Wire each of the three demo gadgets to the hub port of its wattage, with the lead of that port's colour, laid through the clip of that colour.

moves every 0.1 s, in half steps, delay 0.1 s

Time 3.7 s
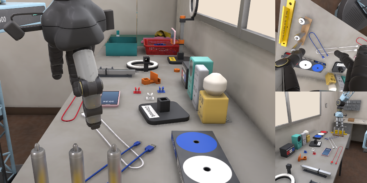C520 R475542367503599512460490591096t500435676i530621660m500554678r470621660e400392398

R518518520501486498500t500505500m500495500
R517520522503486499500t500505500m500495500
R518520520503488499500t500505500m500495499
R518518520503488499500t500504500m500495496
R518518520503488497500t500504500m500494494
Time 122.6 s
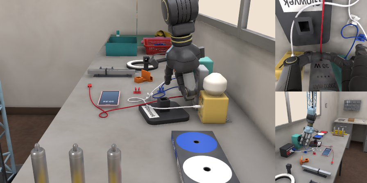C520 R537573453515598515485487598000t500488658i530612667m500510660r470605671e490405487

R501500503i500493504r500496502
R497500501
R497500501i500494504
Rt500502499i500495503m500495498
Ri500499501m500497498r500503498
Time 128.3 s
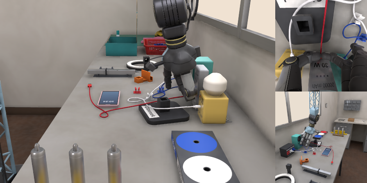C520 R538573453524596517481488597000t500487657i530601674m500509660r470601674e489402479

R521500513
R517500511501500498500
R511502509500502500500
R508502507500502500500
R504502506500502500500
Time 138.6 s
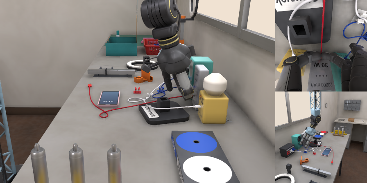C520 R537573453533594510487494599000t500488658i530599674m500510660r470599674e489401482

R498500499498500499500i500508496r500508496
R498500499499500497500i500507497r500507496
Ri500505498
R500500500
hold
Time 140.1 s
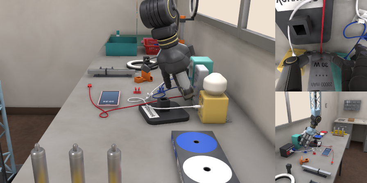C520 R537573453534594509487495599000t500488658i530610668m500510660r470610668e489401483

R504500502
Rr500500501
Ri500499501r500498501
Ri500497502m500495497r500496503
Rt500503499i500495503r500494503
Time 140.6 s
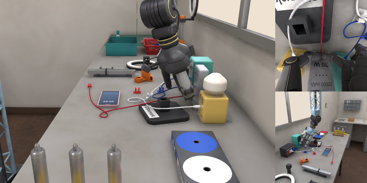C520 R537573453534594509487495599000t500488658i530609668m500510660r470609669e489401483

Ri500494504r500494503
R503502503i500494504r500495503
Rt500503498i500495503r500496502
R502502505
R502502505
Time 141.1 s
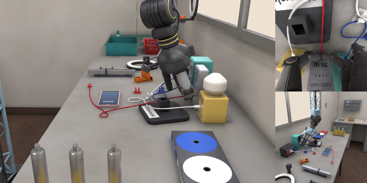C520 R537573453534594509487495599000t500488658i530602673m500510660r470601673e489401483

R504502506
R504500506
R503500508500498500500
hold
hold
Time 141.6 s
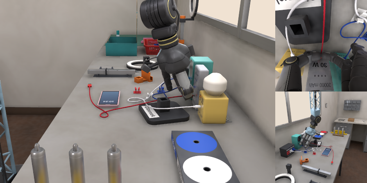C520 R537574454534594509487495599000t500488657i530601673m500510660r470600673e489401484

hold
R504500502
R503500499
R503500497
R502498494
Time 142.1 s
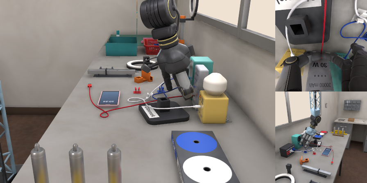C520 R537574454534594510487495599000t500488657i530601673m500510660r470600673e489401483

hold
R502500496
R500500496
hold
Rt500503499
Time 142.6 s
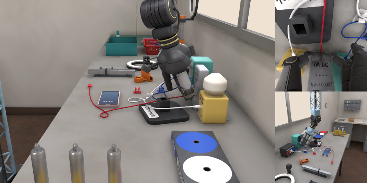C520 R538573453534593510486495599000t500488658i530601673m500510660r470600673e489401483

Rt500502499i500503498m500497498r500504498
Ri500505497r500506497
Ri500507496r500507496
Ri500506497r500506497
hold
hold
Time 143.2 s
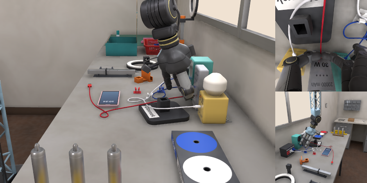C520 R538573453534594510487495599000t500488658i530607670m500510660r470607670e489401482

R501500498i500501499r500501499
hold
R503500499
hold
hold
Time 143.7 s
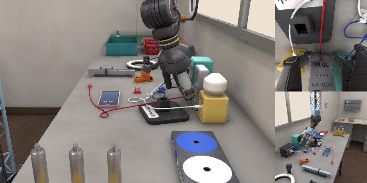C520 R538573453534594510487495599000t500488658i530609668m500510660r470610668e489401482

R503500503
hold
R504500506
R503500508i500499500m500495498r500499501
R503500510t500503499i500498501r500498502
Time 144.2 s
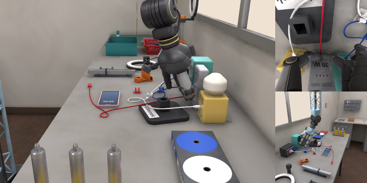C520 R538573453534594510487495599000t500488657i530609668m500510660r470610668e489401483

R503502508i500496503r500495503
R505502509i500495503m500495497r500494503
R505502509i500494503r500495503
Ri500495503r500496502
R506500507r500497502
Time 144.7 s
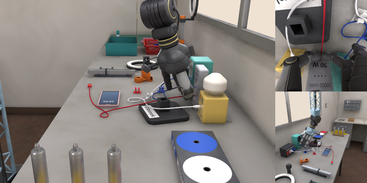C520 R537574454534594509487495599000t500488658i530603672m500510660r470604672e489401483

hold
hold
R508500506
R508500506500498500500
R510500506
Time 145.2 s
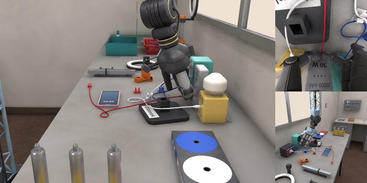C520 R537574454534594509487495599000t500488658i530601673m500510660r470601673e489401484

R510500506502496501500
hold
R511500505501498498500
hold
R508500506
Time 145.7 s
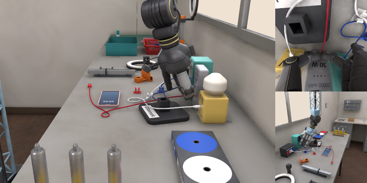C520 R538574455534594510486494599000t500488658i530601673m500510661r470601673e489401483

hold
hold
R511500505500496500500
R512500503502494501500
R514500503502494501500
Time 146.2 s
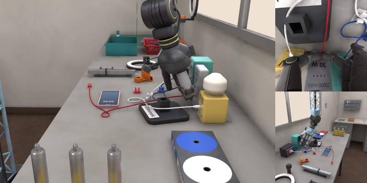C520 R538574455534594511485494599000t500488658i530601673m500510661r470601673e489401483

R514502503503494499500
hold
hold
R510500506500498500500
hold
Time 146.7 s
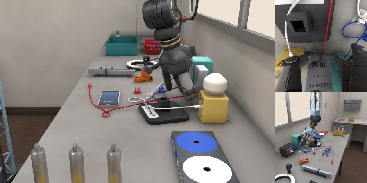C520 R538574454533593513482493598000t500488658i530601673m500510661r470601673e489402481

hold
R512500507502496501500
R515500506502494501500
R515500506
R516500509
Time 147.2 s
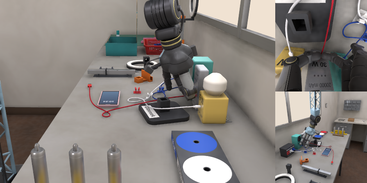C520 R539574454532594514480493598000t500488657i530601673m500510660r470601673e489402479

R518500509501498498500
R518502509
R518502509
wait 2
R512500507t500504498i500498501m500491495r500498501
R505500504t500505498
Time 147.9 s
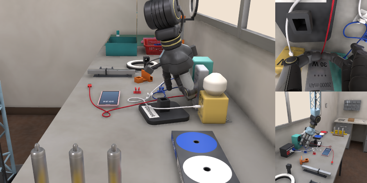C520 R539574454533593514480492598000t500488657i530601673m500511660r470601673e489402479

R501500503t500502499i500504497m500494496r500504497
R497500501500498500500t500498500i500516490m500500498r500516490
R496500500t500495501i500516490m500504500r500520487
Rt500495501i500516489m500506500r500519487
R496500498i500512490m500505501r500512491
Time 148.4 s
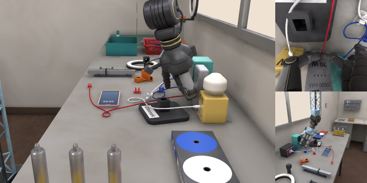C520 R538574454533593514479492597004t500485658i530614665m500512660r470616664e489402479

Rt500498500
R497500501
hold
hold
hold
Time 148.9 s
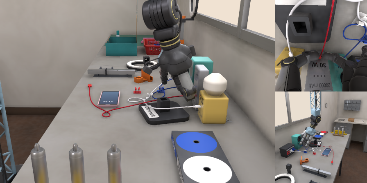C520 R538574454533593514479492597010t500483658i530624657m500515660r470624658e489402479

R494486498501498503500
R488472497500494504500
R476460501501488507500
R461456510504482510500
R452462528503470514500
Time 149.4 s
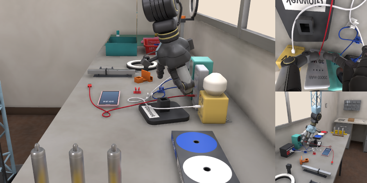C520 R534568454528594517473491596010t500483658i530624657m500515660r470624658e487396478

R445476549500458515500
R446496573497446514500
R448514585495438511500
R453526584495440511500
R458530576496448509500
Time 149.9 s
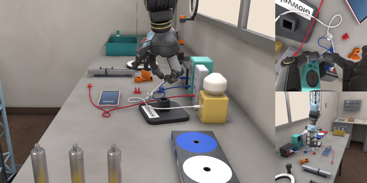C520 R520565471509597524435487575010t500483658i530624657m500515660r470624658e485391487

R471532560497460507500
R483530543498474504500
R491520522499488502500
hold
hold
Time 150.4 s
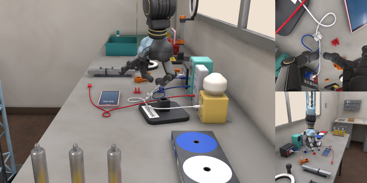C520 R514572482498597523418486556010t500483658i530624657m500515660r470624658e486396498

hold
hold
hold
R500512500
R500526500
R500530500
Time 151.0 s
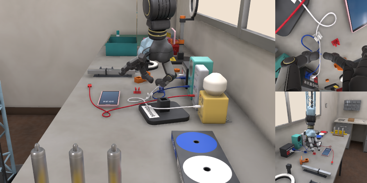C520 R514573482499597523419486556010t500483658i530624657m500515660r470624658e487397498

R498524499
R497518501
R499516502
hold
hold
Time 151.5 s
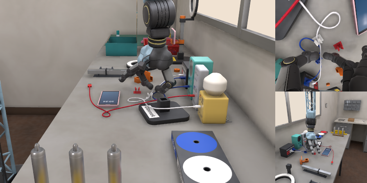C520 R514579482498597523419486556010t500483658i530624657m500515660r470624658e489403497

hold
R500500500
Rt500502500m500498500
Rt500505500m500495500
Rt500505500m500495500
Rt500505500m500495500
Rt500504500m500495500
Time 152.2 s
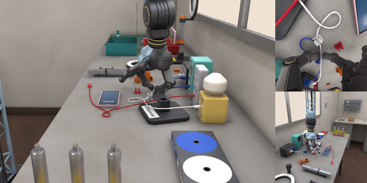C520 R514579482499597523419486556003t500486658i530624657m500512660r470624658e489403497

Rt500504500m500495500
Rt500504500m500494500
Rt500504500m500494499
Rt500501499m500497498
Rt500503497i500499502m500494496r500499500
Rt500505497i500496504m500492495r500495504
Rt500505497i500493506r500493506
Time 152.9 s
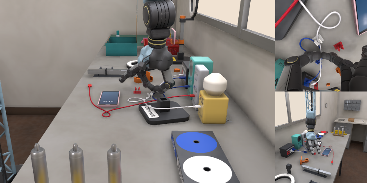C520 R514579482499597523419486556000t500489659i530625657m500508662r470621660e489403497

R497506503500502500500i500493506r500494504
R493510508500504500500i500492506r500496503
R488510513500508500500i500492506r500497502
R488506514500510500500i500492506r500494504
R489504517500508500500i500492505r500495503
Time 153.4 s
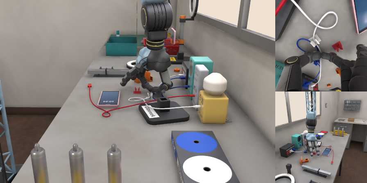C520 R513581484499597523421486560000t500489659i530613666m500508662r470613667e489404497

R491504518500506500500i500492505r500495503
R491504518500506500500r500496502
R491504516500506500500i500494503r500496502
R495504511r500496502
R498502506i500496502r500495502
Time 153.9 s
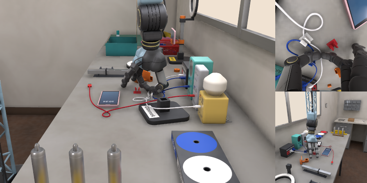C520 R510582489501597522425486564000t500489659i530603672m500508662r470605671e489403497

Rr500496502
hold
Rt500504497
R503502499t500501498i500506497m500497497r500506497
R505504498t500494499i500511493m500506498r500515491
R505504498t500489499i500519488m500511498r500519487
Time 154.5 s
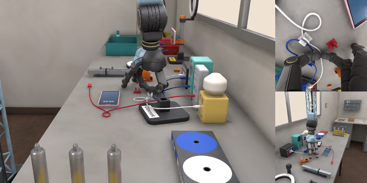C520 R511582489501597523425486564000t500489658i530603672m500508661r470603672e489403497

Rt500488501i500516489m500512499r500516489
R503500497t500489501i500513490r500512491
Rt500491502m500504501
Rt500492501
R503502499i500502498
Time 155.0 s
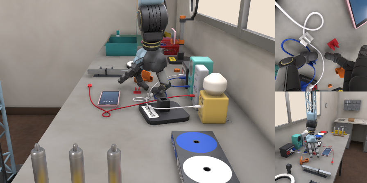C520 R511582489501597522425486564019t500478657i530623658m500520660r470624658e489404497

Rt500495502
hold
Rt500496503i500502498
Rt500497503
hold
R499496502t500498503
R497486503500502500500t500498503
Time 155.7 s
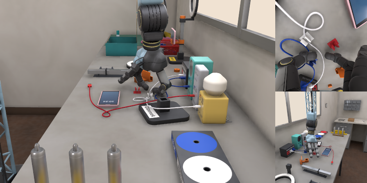C520 R511582489501597522425486564022t500476657i530623659m500521660r470624657e489404497

R497468503499508502500t500499503
R499454502499514502500t500502500
R507452503498526506500t500503499
R513460501494538508500t500503498
R520474504492548510500
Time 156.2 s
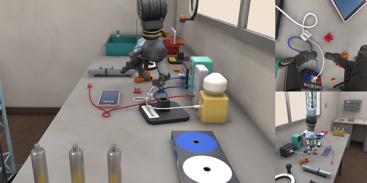C520 R512573489502598521436485575022t500476659i530623659m500521660r470625657e486396501

R524488504489556511500
R524496504489556511500
R526498504491556511500
R526498504491556511500
R524496504489556511500
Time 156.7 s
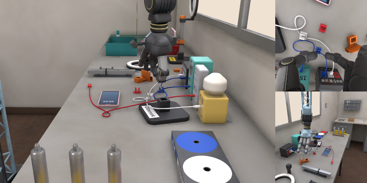C520 R518570490500599512481489598021t500477658i530623659m500521660r470625657e482397517

R520498504490546509500
R516498504493534506500
R509500499497520503500
hold
hold
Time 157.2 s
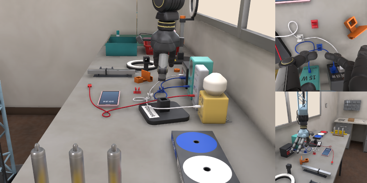C520 R522570490497600506514494599021t500477658i530623659m500521660r470625657e480403531

hold
R500516500500498500500
R500532500500496500500
R500538500
R501532498
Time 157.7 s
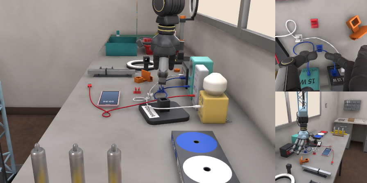C520 R522574490497600506512494599021t500477658i530623659m500521660r470625657e481406530

R500526500
R498522499
R498520499
R498514499
R496508500
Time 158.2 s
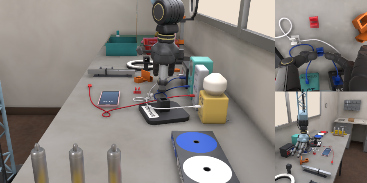C520 R522580490497600506512494599021t500477658i530623659m500521660r470625657e483411529

R494502500503502499500m500499500
R494498500503504499500m500499499
R494496498500504500500t500501500
R496494500
R497490501
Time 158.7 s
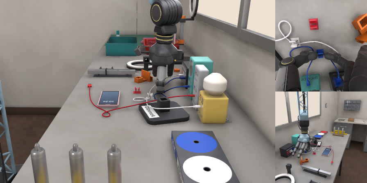C520 R521580490497600507514494599019t500478658i530623659m500520660r470625657e483411528

R498482499
R500474500
R500464500
R498462499
R498474499
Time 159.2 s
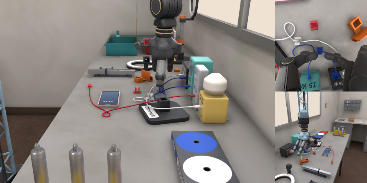C520 R521574490498600507514494599019t500478658i530623659m500520660r470625657e481406529

R500490500
hold
hold
R487486499500496500500
R471472501501488498500t500501500i500502498m500499501
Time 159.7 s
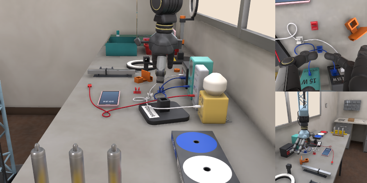C520 R521571490497600507514494599019t500478658i530623659m500520660r470625657e480404530

R448466505502470496500t500505500m500496501
R430470508504456495500
R432480509504452495500m500495500e492442456
R441488508503454497500t500504500m500495500e496456457
R443496507502454496500t500501500m500499500e498466458
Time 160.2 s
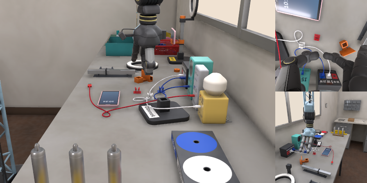C520 R506564492499600508481492598010t500482658i530622660m500515660r470625657e477390523

R441498508504452495500t500503498i500502498m500493496r500499501e500472459
R438498509504452495500t500500499i500503497m500499500r500500499e501480461
R440498510505452498500t500501499m500498499e501482466
R437502511505450498500t500505497i500501499m500492496r500497502e499494493
R437504511505448498500t500501501i500504497m500501501r500503497e495508534
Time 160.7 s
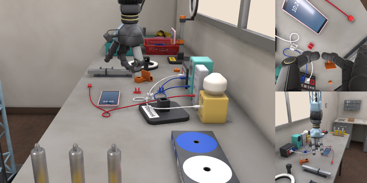C520 R488564495498599511437490577002t500485657i530621660m500510658r470620661e477383513

R435504512505446498500t500503499i500502498m500496498r500503497e493514545
R432506513507442499500t500499502i500504496m500505503r500503497e495516539
R428508512507440499500r500503497
R425510515507438499500r500507494
R426510517507438499500r500508493e498520532
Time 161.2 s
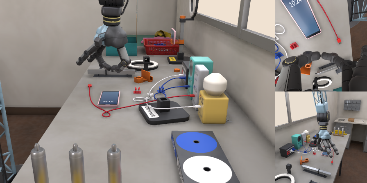C520 R472565498493599515409488539003t500486658i530624657m500511660r470617664e476386522

R427510515507440499500e498522532
R430508512507442499500e494524541
R443506511506452500500r500504497e492524542
R459506509504466502500
R479504504502484501500r500502498
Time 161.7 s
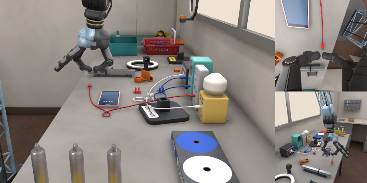C520 R455567502486598516401488490004t500486658i530625657m500512660r470623658e474392533

hold
hold
hold
R500516494
R499534487500498500500
R499550482
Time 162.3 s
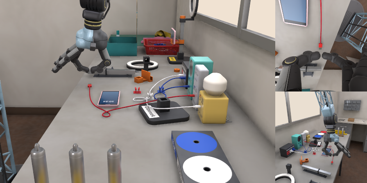C520 R453569502486598516402488486004t500486658i530625657m500512660r470625657e474394535

R501552481500498500500
R500546485
R499534491
R499524497
R500518500
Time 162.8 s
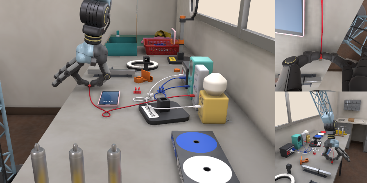C520 R453581498485598516402487484004t500486658i530625657m500512660r470625657e479409535

R501512498
hold
hold
R497504503
R495504507t500498503
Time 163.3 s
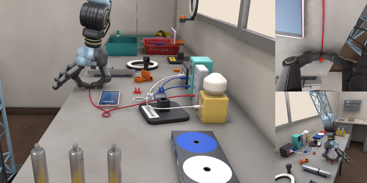C520 R453583498486598515402488484003t500487656i530625657m500512660r470625657e480411536

R494504508
Rt500497503
Rt500497504
hold
Rt500498503m500498500
Rt500503502m500495500
Rt500503501m500495500
